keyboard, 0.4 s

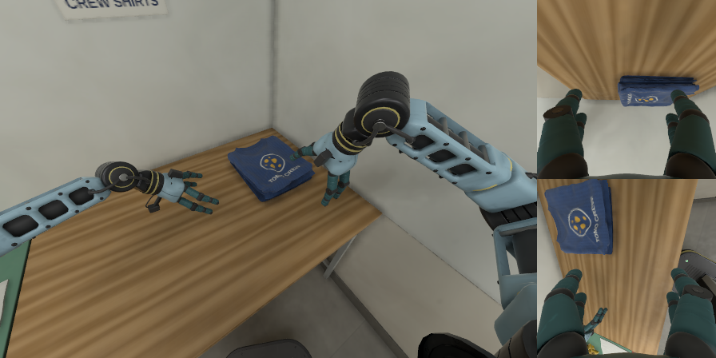R 113 324 332, -21 93 31, 52 38 -76, 112, tips 18 -66 131, 19 66 131, -19 66 131, -19 -67 131. L -203 451 387, 59 70 39, -56 1 83, 112, tips 19 66 131, 19 -66 131, -19 -66 131, -19 66 131. Base. Camera 630, 0 71 70, 100 0 0

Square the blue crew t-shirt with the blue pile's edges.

R> a1 r5 L> d1 r4
